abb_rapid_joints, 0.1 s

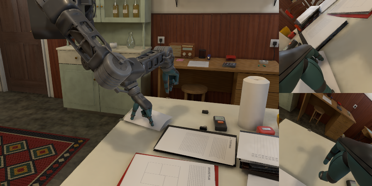R joints 38 22 -63 95 41 -59 3, 486 41 158, 0 -1 -100, 55 83 -1, 11, tips 15 28 124, 15 65 125, 6 44 74, -10 40 66. L joints -1 12 -52 98 -6 -56 22, 346 -50 25, -3 3 -100, -83 55 4, 72, tips 15 12 123, 15 -106 124, 6 -44 74, -10 -40 66. Torso joints 472. Base. Camera 323 -1153 539, 1 95 -32, 100 -1 -1
T_ROB_R: MoveAbsJ [37.6,21.7,-62.5,94.9,40.7,-58.6,2.7], vmax, fine, tool0;
T_ROB_R: g_MoveTo 11.2;
T_ROB_R: Set_thumb [15.0,28.1,124.3];
T_ROB_R: Set_index [15.2,65.1,125.3];
T_ROB_R: Set_middle [6.4,43.5,74.4];
T_ROB_R: Set_ring [-10.0,40.4,66.3];
T_ROB_L: MoveAbsJ [-0.8,11.6,-51.5,98.3,-6.1,-56.1,22.2], vmax, fine, tool0;
T_ROB_L: g_MoveTo 72.0;
T_ROB_L: Set_thumb [15.0,12.2,123.0];
T_ROB_L: Set_index [15.1,-106.0,123.5];
T_ROB_L: Set_middle [6.1,-43.7,74.2];
T_ROB_L: Set_ring [-10.1,-40.2,65.9];
Set_torso [472.2];
Set_base [0.0,0.0,0.0];

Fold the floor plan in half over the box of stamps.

T_ROB_R: g_MoveTo 11.6;
T_ROB_R: Set_thumb [14.9,28.7,124.4];
T_ROB_R: Set_index [15.0,65.1,125.3];
T_ROB_R: Set_middle [6.4,43.4,74.4];
T_ROB_R: Set_ring [-10.0,40.4,66.4];
T_ROB_L: MoveAbsJ [-0.9,11.6,-51.5,97.4,-6.3,-55.1,22.4], vmax, fine, tool0;
T_ROB_L: g_MoveTo 71.9;
T_ROB_L: Set_thumb [15.0,11.6,123.5];
T_ROB_L: Set_index [15.1,-106.0,123.8];
T_ROB_L: Set_middle [6.1,-43.7,74.7];
T_ROB_L: Set_ring [-10.1,-39.7,66.1];
Set_base [0.1,0.0,0.0];
